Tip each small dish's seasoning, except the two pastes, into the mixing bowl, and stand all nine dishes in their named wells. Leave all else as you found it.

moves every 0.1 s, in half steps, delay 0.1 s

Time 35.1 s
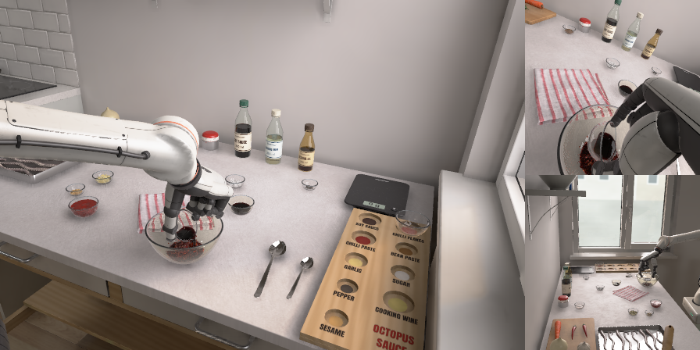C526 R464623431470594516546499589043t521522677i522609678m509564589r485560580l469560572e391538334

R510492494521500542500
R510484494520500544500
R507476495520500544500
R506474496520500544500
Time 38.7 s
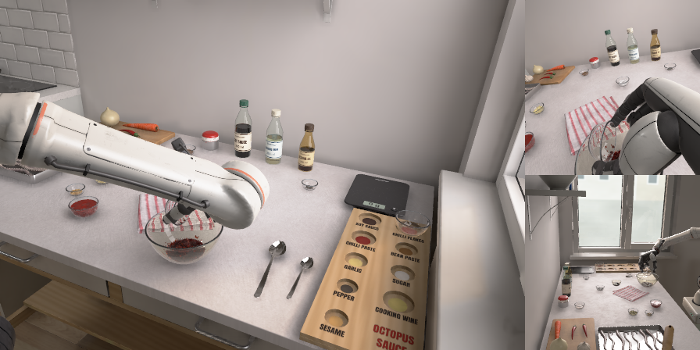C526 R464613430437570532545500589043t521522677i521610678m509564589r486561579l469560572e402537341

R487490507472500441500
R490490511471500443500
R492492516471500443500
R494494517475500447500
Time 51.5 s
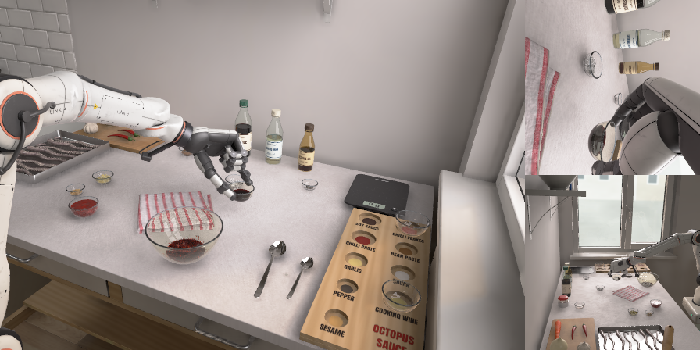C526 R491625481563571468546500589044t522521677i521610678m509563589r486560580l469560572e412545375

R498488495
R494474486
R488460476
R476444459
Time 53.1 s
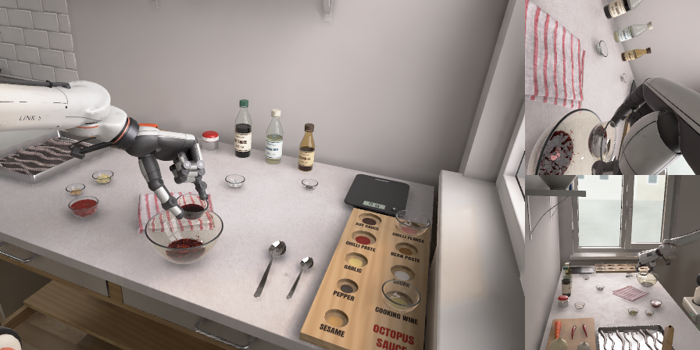C526 R466614437544587477546500589044t522521677i521610678m509563589r486560580l469560572e396540322

R504510484522500540500
R504514484522502540500
R504520484520502539500
R504520484520500539500
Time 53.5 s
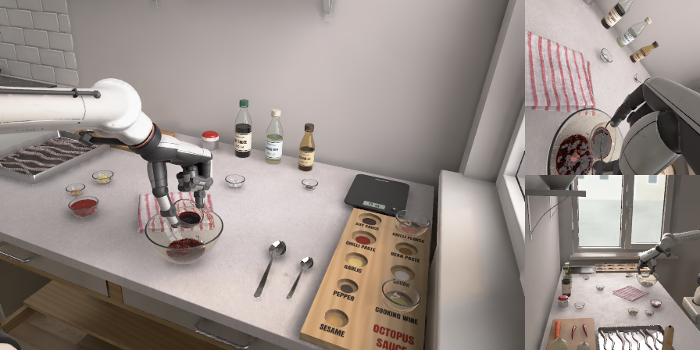C526 R464618434516598492546500589044t522521677i521610678m509563589r486560580l469560572e389541321

R504522484520500539500
R505520485520502539500
R505518485521502542500
R505514485523500543500
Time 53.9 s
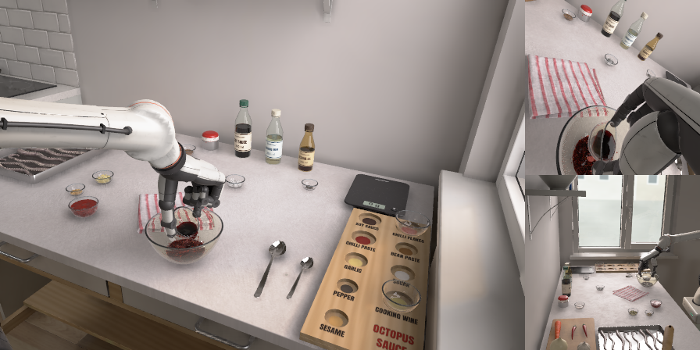C526 R464622432487599507546500589044t521521677i521610678m509563589r486560580l469560572e387540328

R506508488523500543500
R509500491522500545500
R510492494522500545500
R509486496521500542500
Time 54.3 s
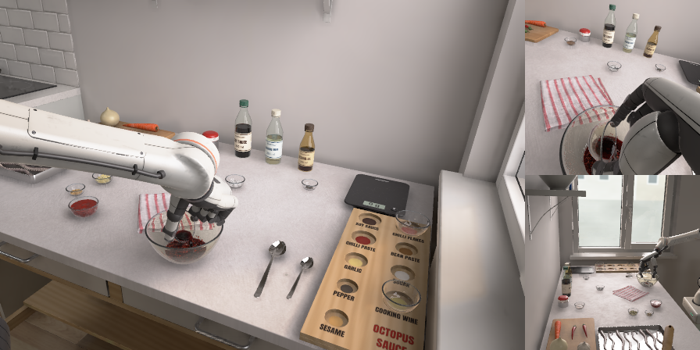C526 R463623431460589521546500589044t521521677i521610678m509563589r486560580l469560572e393538336

R507478495521500542500t502513499r500501499
R507474495520500544500
R507472495520498544500
R506472496521498542500
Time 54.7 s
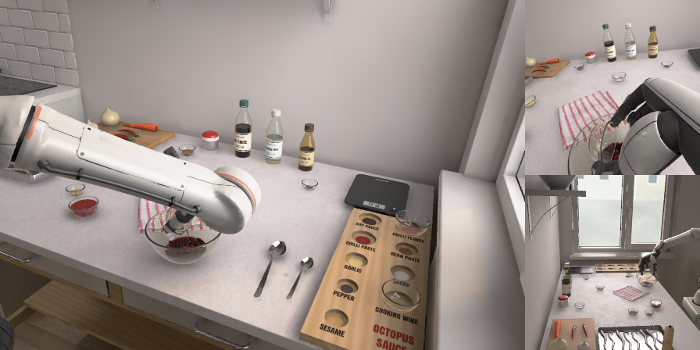C526 R464616430432564536547500588044t522521677i521610678m509563589r486561579l469560572e408538343

R504474497521500542500
R504474497522500545500
R504476497522498545500
R504480497520498539500
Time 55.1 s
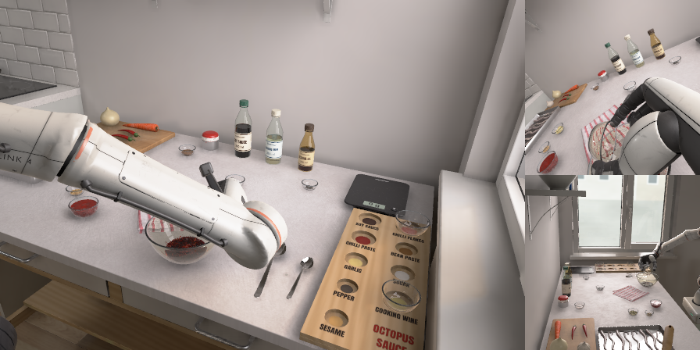C526 R465609430417534544547500588044t522521677i521610678m509563589r486561579l469560572e420539347

R501484498517500533500
R498488499512500524500
R497492501506498514500
hold
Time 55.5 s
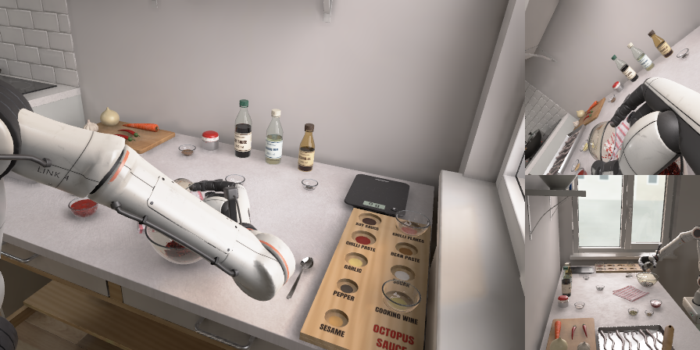C526 R465604430412510547547500588044t522521677i521610678m509563589r486561579l469560572e427541348

hold
R498500499500500500500
hold
hold
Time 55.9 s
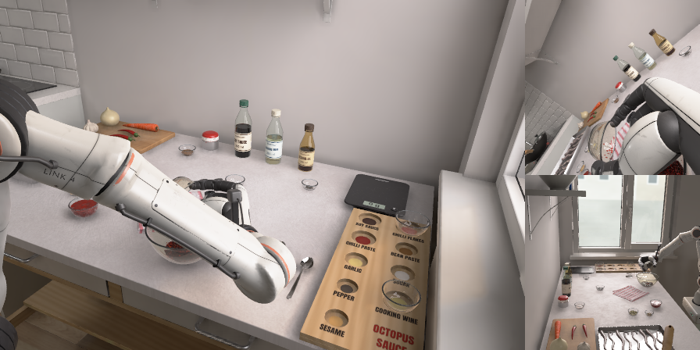C526 R465604430412509546546500589044t522521677i521610678m509563589r486561579l469560572e427541348

R497500501
hold
Rt500513499
hold
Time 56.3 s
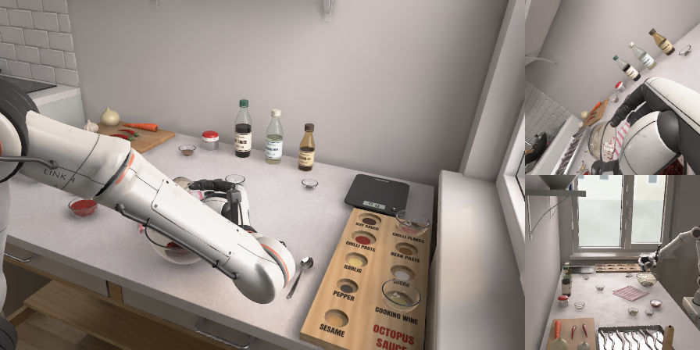C526 R464604430412509546546500589044t522521677i521610678m509563589r486561579l469560572e427541348

hold
hold
hold
R499500497499500497500
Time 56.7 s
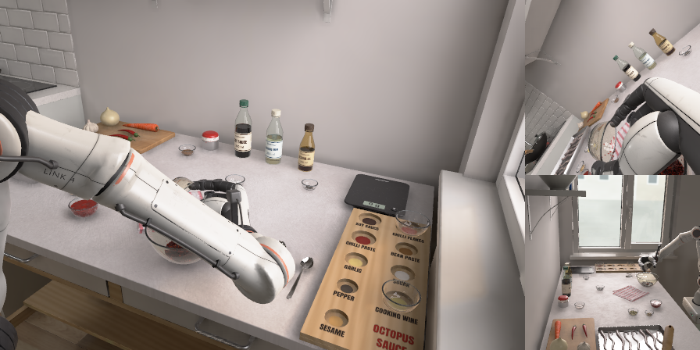C526 R464604430412509546546500589044t522521677i521610678m509563589r486561579l469560572e427541348

R499502497498500495500
R499506497493500483500
R498512499486500470500
R496516503479500458500
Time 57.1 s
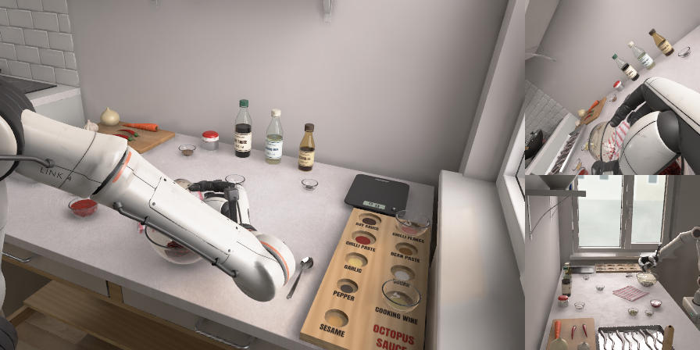C526 R464606430413518545546500589044t522521677i521610678m509563589r486561579l469560572e423540347

R494518504474502449500
R492512503472502445500
R490504502470500444500
R489494504469500442500
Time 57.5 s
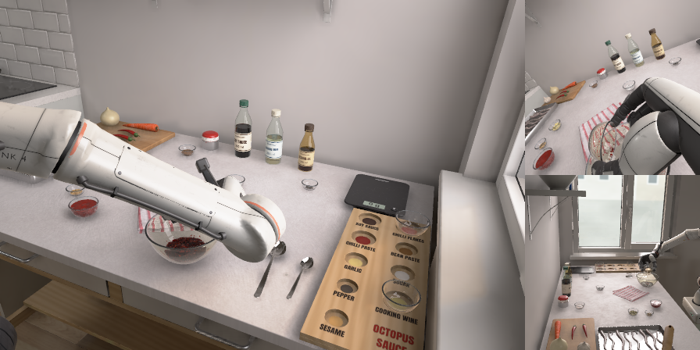C526 R464612430427556538546500589044t522521677i521610678m509563589r486561579l469560572e407537343

R488488505472502441500
R487486507472500441500
R487490507471500443500
R490490511471500443500
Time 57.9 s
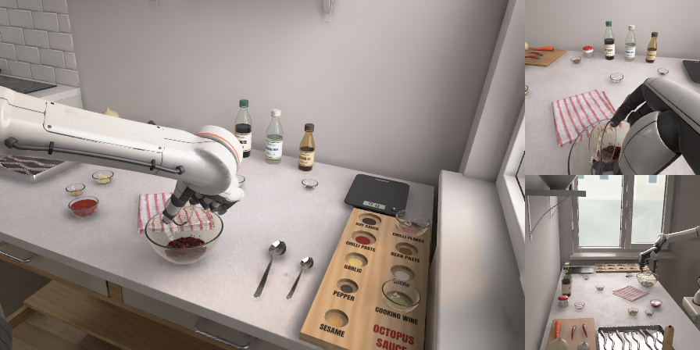C526 R463612431458588521546501589044t522521677i521610678m509563589r486561579l469560572e390539333

R491492513473500443500
R494494517475500447500
R494498517477500452500
R495500518478500455500
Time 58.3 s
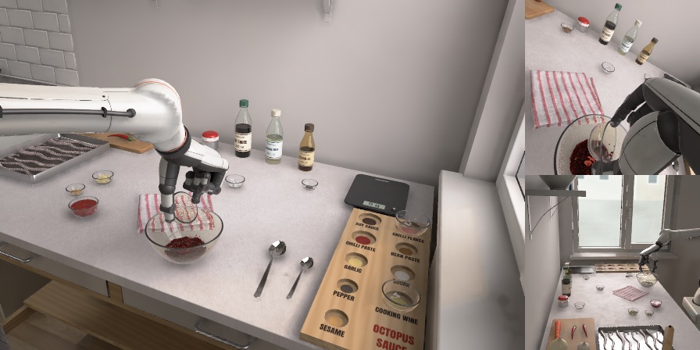C526 R464612433497600501546500589044t522521677i521610678m509563589r486561579l469560572e387541323

R499500520479500458500
R515496523479500458500
R535492529477500457500
R562484536476500454500
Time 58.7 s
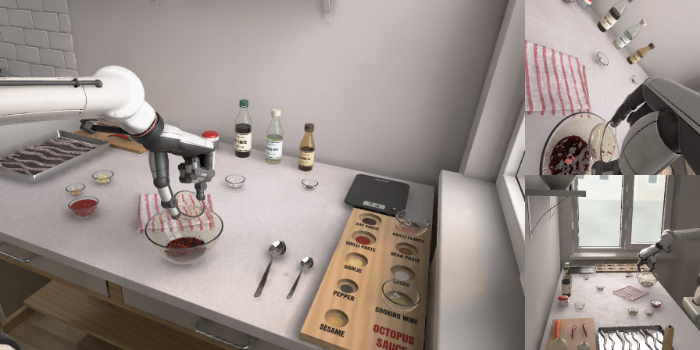C526 R468611437528595485546500589044t522521677i521610678m509563589r486561579l469560572e394540323

R589478545475500452500
R610478549478500455500
R620480547482500464500
R624484543488500476500
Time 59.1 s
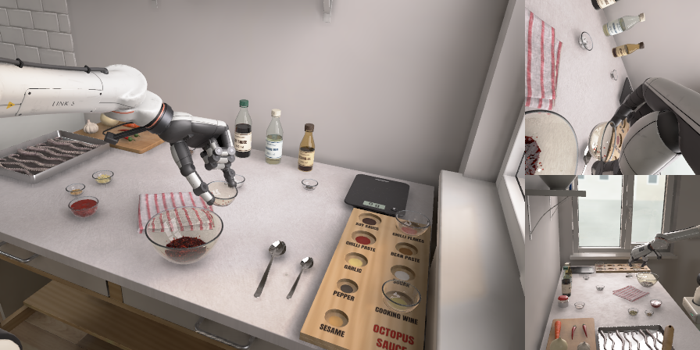C526 R485606445554579472546500589044t522521677i521610678m509563589r486561579l469560572e400537336

R625486537494498486500
R627490533
R629494529
R629504529
